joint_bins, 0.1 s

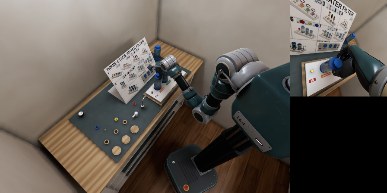R joints -3 -2 76 119 -13 -83 24, 119 -564 187, 0 0 -100, -19 -98 0, 46, tips 15 16 125, 21 77 125, 4 78 125, -13 78 122, -28 80 109. Torso joints 897. Base. Camera 480 54 954, -22 -52 -82, -92 39 0

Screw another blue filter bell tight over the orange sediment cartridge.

110 133 129 124 168 136 97 123 128 128 128 128 128 128 128 128 128 128 128 128 128 128 128 128 128 128 128
